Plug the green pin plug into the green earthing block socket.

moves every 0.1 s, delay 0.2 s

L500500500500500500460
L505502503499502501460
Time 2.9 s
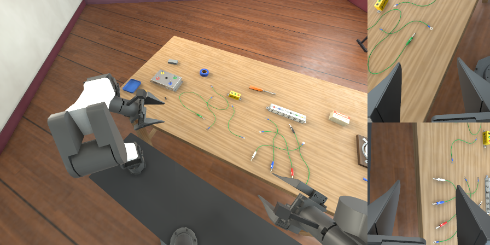C558 R560623271478572566551451571075 L479623337576563518502525403075

L512506509499505503460
L522511517498509505479
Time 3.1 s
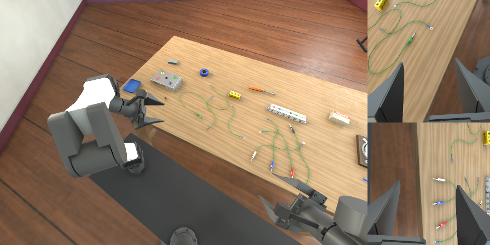C558 R560623271478572566551452571075 L480623337576563517501525403047

L532517523497513507500
L539521527497515508500
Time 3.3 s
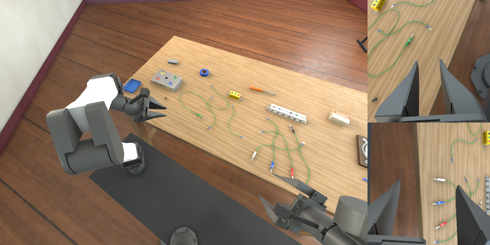C558 R560623271478572566551451571075 L483625340575565512495524403026

L540523529497515509500
L540525528497514509500
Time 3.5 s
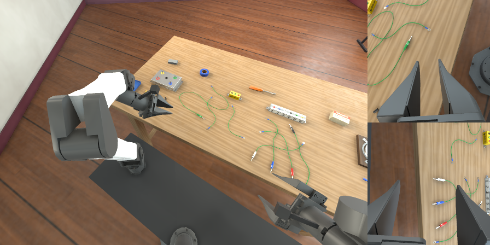C558 R560623271478572566551451571075 L490628345572569504485521403026

L539527525496514508500
L537529524496514508500
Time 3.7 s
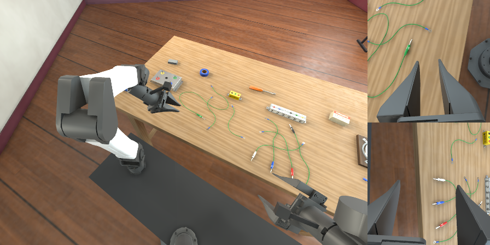C558 R560623271478572566551451571075 L498633351568573496475519405026

L535531526497514508500
L534532527497514508500
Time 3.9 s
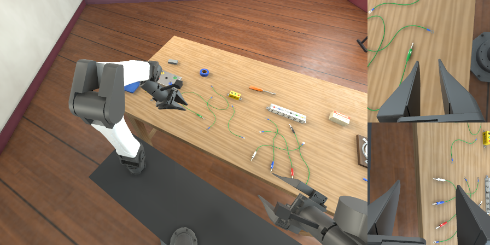C558 R560623271478572566551451571075 L505638355564576489466515407026

L533533525496515509500
L530533521496515509500
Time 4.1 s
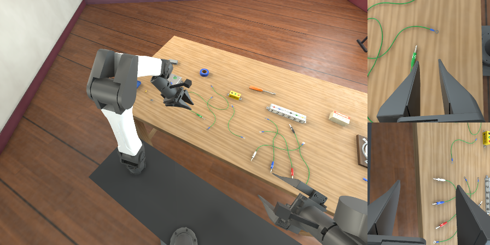C558 R560623271478572566551451571075 L511644361559579482457512410026

L524531517496514508500
L517526513497512506500
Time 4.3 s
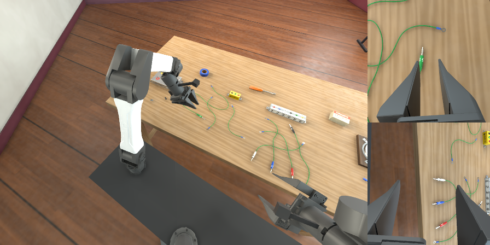C558 R560623271478572566551451571075 L517650365552582475448507415026

L511519509498509505500
L506511505499506503500
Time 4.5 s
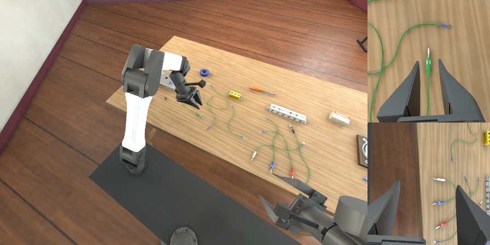C558 R560623271478572566551451571075 L521655368546583469441503419026

L502505503499503502500
L500502501
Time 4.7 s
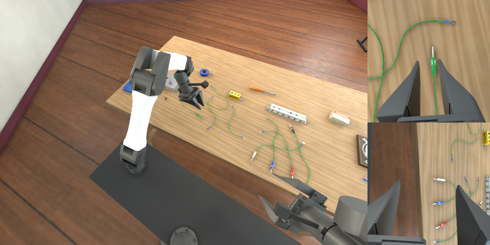C558 R560623271478572566551451571075 L522657369543584467438501422026

hold
hold
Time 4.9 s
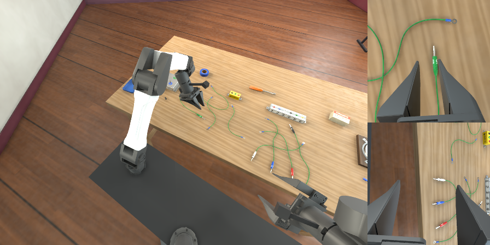C558 R560623271478572566551451571075 L522658369542584466437500422026

L499506497500500500500
L497515493501501498500
L495524492502501498500
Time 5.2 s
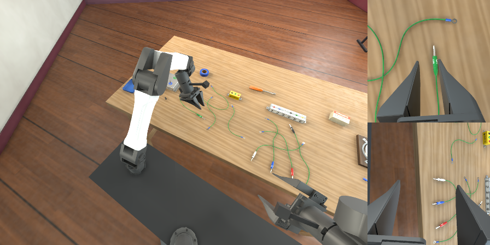C558 R560623271478572566551451571075 L522658369542584466437500422026

L497529494502502497500
L498527497502501498500
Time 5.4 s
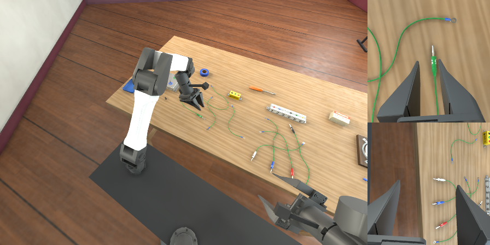C558 R560623271478572566551451571075 L522661368543584466437501423026

L499524499
L500519499
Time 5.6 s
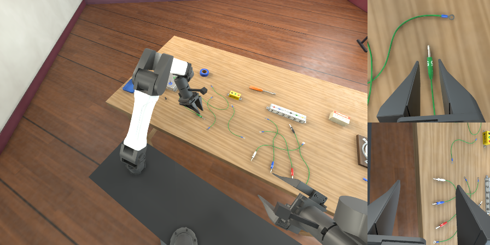C558 R560623271478572566551451571075 L521667367544583467436503423026

L500514499
L500509500
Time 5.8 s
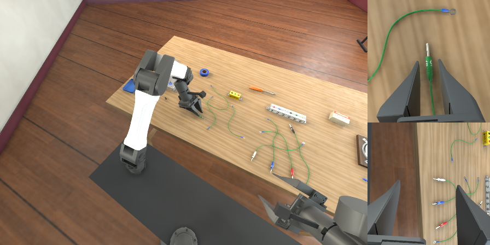C558 R560623271478572566551451571075 L521671367544583467436504423026

hold
hold
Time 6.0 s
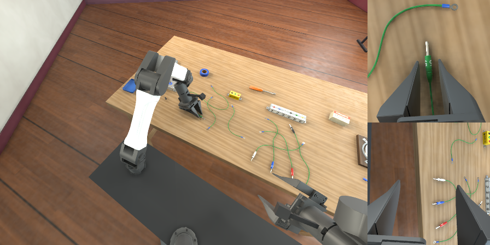C558 R560623271478572566551451571075 L521673367545583467436504423026

L499503500501500501475
hold
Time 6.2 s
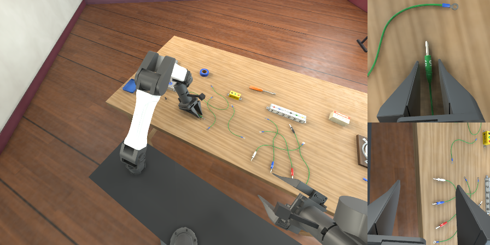C558 R560623271478572566551451571075 L521673367545583467436504423026

L498504500
hold
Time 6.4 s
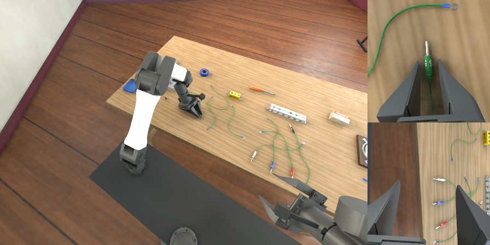C558 R560623271478572566551451571075 L521673367546583467436505423009

L499501500
L500492501501501501500
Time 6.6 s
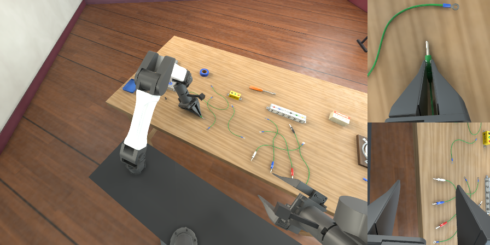C558 R560623271478572566551451571075 L521673367546583467436504423007

L501483502503503501500
L502477503509507502500
L504475504514510502500
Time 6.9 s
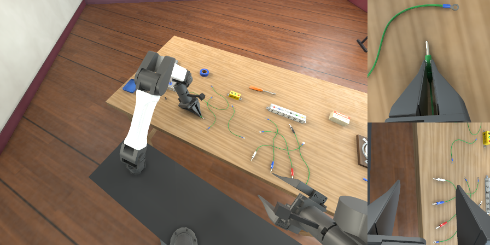C558 R560623271478572566551451571075 L522671367545583467436505423007

L506475507517512502500
L507476509517512501500
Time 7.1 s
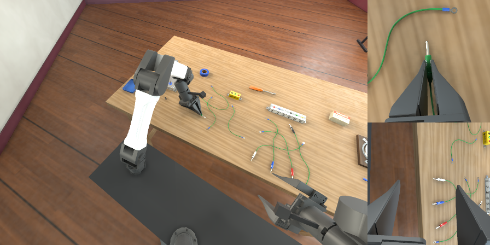C558 R560623271478572566551451571075 L522667367543585470432509427007

L509478509517513501500
L512480509517513501500
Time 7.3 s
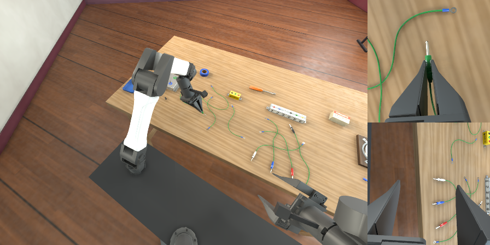C558 R560623271478572566551451571075 L523662369540589477427516434007

L514482510517513501500
L515484512517513501500
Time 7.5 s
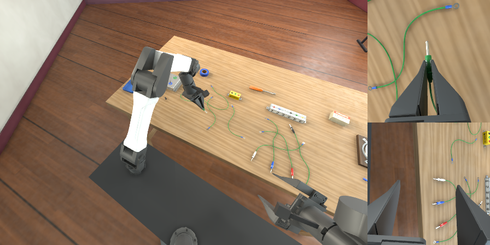C558 R560623271478572566551451571075 L525658370538591483421522442007

L518486512517513502500
L520487513517513502500
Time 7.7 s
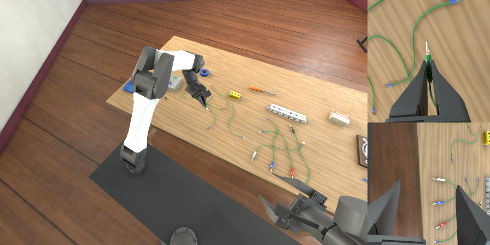C558 R560623271478572566551451571075 L528655372536593491417528452007

L521489515517513501500
L521491515517513501500
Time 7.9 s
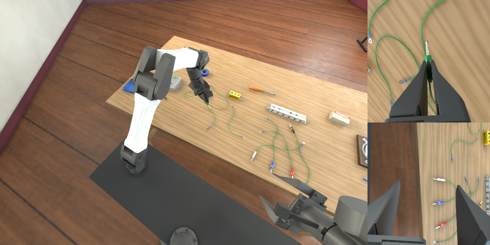C558 R560623271478572566551451571075 L531653375535594498413531462007

L521492515517512501500
L520493516517512501500
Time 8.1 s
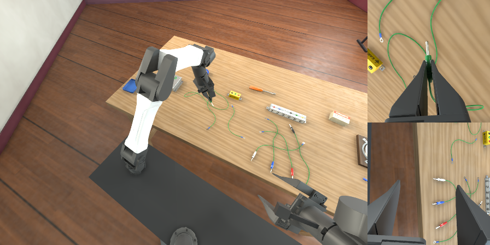C558 R560623271478572566551451571075 L535651378534594505410534473007

L520495516517513501500
L521496516517513502500
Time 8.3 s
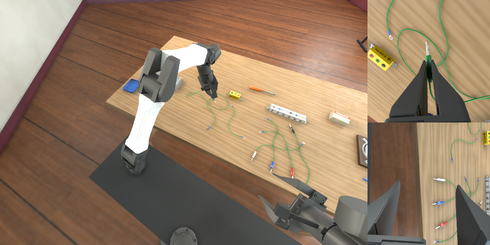C558 R560623271478572566551451571075 L539649380534593513408536484007

L521497516517513502500
L522497516517513501500
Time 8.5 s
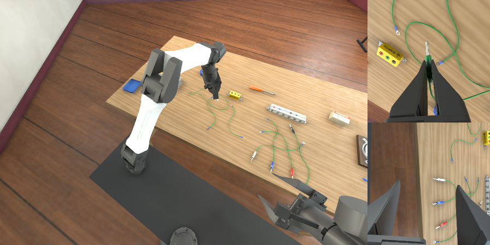C558 R560623271478572566551451571075 L543648383535591520407537496007

L522498515517513501500
L522499515517513501500
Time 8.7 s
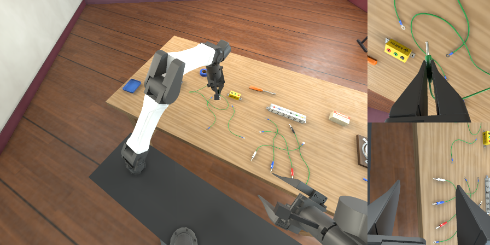C558 R560623271478572566551451571075 L547648386536589527407535508007

L521500516517513501500
L520501516517513501500
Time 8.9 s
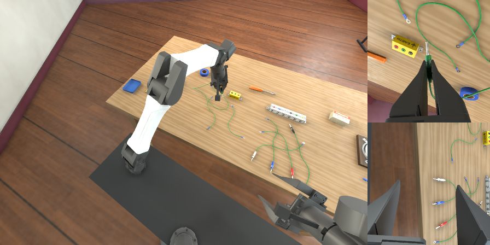C558 R560623271478572566551451571075 L551647389538586534408533519007

L519502514517512501500
L519502513517512501500
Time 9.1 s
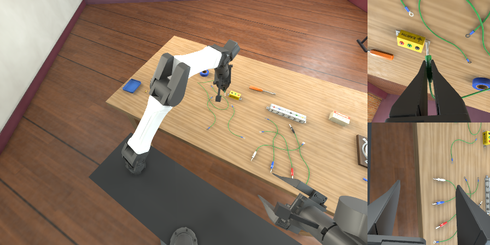C558 R560623271478572566551451571075 L555647392541582539410530530007

L518503512517513501500
L516503511518513501500
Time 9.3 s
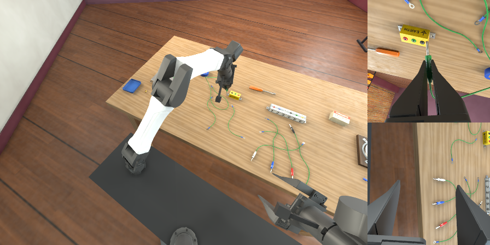C558 R560623271478572566551451571075 L558648394543578545412525540007

L514504510518513501500
L512505508517512501500
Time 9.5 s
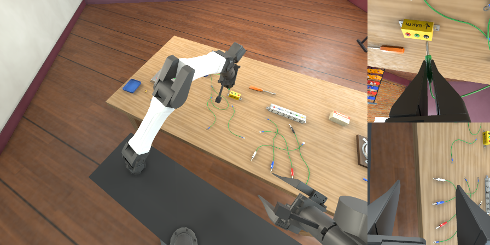C558 R560623271478572566551451571075 L561648396547573550416520550007

L511505508515511501500
L509504507513510501500
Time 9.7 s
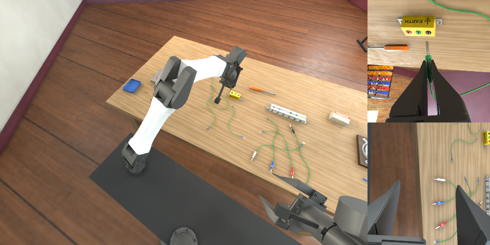C558 R560623271478572566551451571075 L564649398550568554420513559007

L506501505510508500500
L503502502508505500500
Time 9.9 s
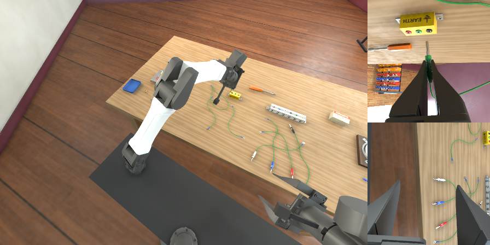C558 R560623271478572566551451571075 L566650399554563556424507565007

L502501500504503500500
L501500500
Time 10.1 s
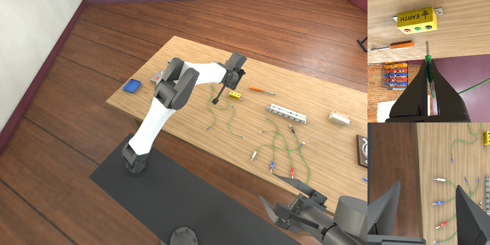C558 R560623271478572566551451571075 L567651400556560557427503569007

hold
hold
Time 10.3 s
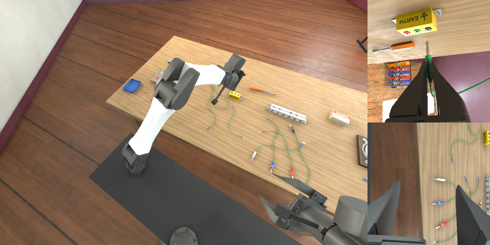C558 R560623271478572566551451571075 L567651400557559557428501570007

L509501503502500499500
L517504505504500498500
L520508505505500497500
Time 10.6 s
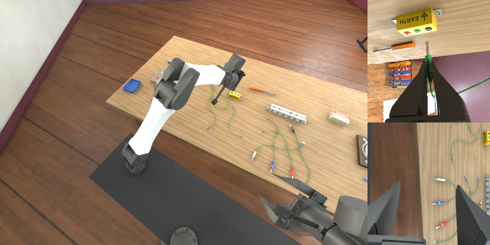C558 R560623271478572566551451571075 L567652400557559557429501570007

L516510503505500497500
L510510502504500497500
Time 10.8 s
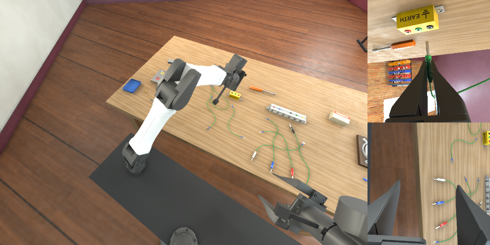C558 R560623271478572566551451571075 L570652401558556559428500570007

L505507502503500497500
L502505501
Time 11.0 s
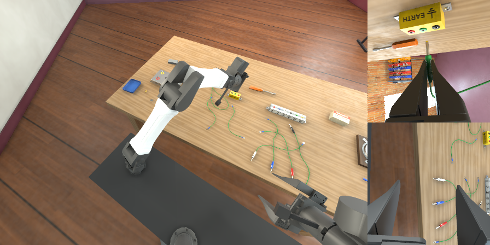C558 R560623271478572566551451571075 L573655402559554561428499570007

hold
L501501500501500500500
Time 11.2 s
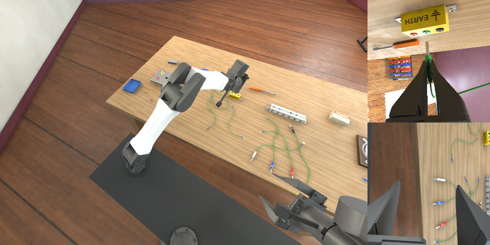C558 R560623271478572566551451571075 L574656402560551561428500570007

hold
hold
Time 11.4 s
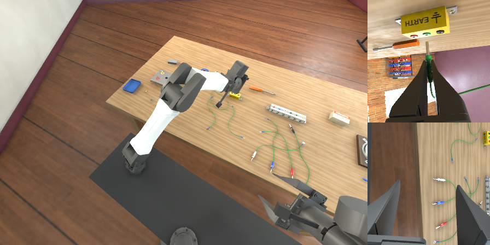C558 R560623271478572566551451571075 L574656402560551562429499570007

L500502501
L500505501
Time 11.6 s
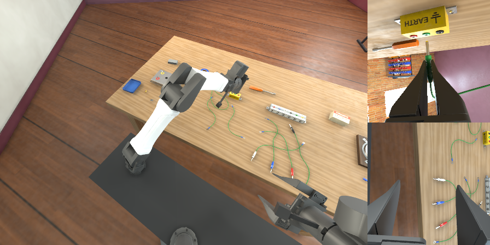C558 R560623271478572566551451571075 L574656402560551562428499570007

L501507500
L500508500500500501500
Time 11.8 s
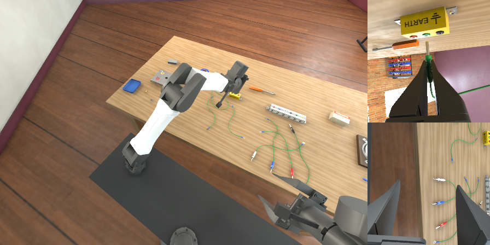C558 R560623271478572566551451571075 L574657402560551562428499570007

L498511499499500502500
L496513497498501503500
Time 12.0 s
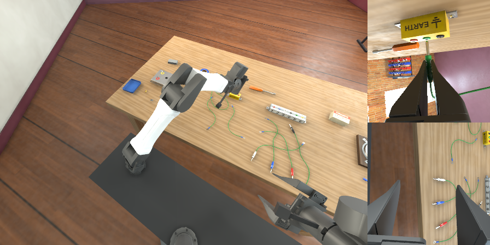C558 R560623271478572566551451571075 L574658402560551562428499570007

L494517495497501504500
L492520492496500505500
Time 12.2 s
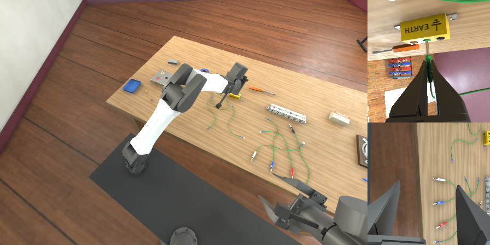C558 R560623271478572566551451571075 L574659402560551562428499570007

L490522492495500506500
L488523491494500507500
